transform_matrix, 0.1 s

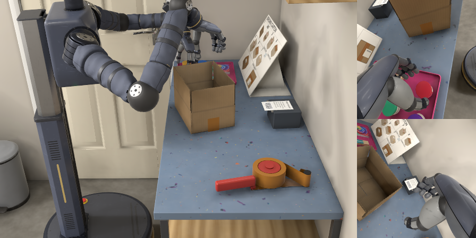R 501 -249 362, 8 4 -100, 87 49 9, 60, tips 15 9 125, 21 84 125, 4 84 125, -12 85 121, -27 87 109. L 498 314 96, -27 1 -96, -48 87 14, 59, tips 15 -10 125, 21 -83 126, 4 -84 125, -13 -84 122, -28 -86 109. Base. Camera 209 -1649 889, 11 87 -49, 99 -15 -4
right matrix: -0.496 0.865 0.076 0.501 0.868 0.494 0.044 -0.249 0.000 0.088 -0.996 0.362; gripper: 0.060; thumb: 0.015 0.009 0.125; index: 0.021 0.084 0.125; middle: 0.004 0.084 0.125; ring: -0.012 0.085 0.121; little: -0.027 0.087 0.109
left matrix: -0.834 -0.479 -0.274 0.498 -0.500 0.866 0.009 0.314 0.233 0.145 -0.962 0.096; gripper: 0.059; thumb: 0.015 -0.010 0.125; index: 0.021 -0.083 0.126; middle: 0.004 -0.084 0.125; ring: -0.013 -0.084 0.122; little: -0.028 -0.086 0.109
base: 0.000 0.000 0.000

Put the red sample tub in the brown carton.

right middle: 0.004 0.084 0.126; ring: -0.012 0.084 0.121
left matrix: -0.851 -0.463 -0.249 0.497 -0.483 0.876 0.022 0.315 0.208 0.138 -0.968 0.090; ring: -0.013 -0.085 0.122
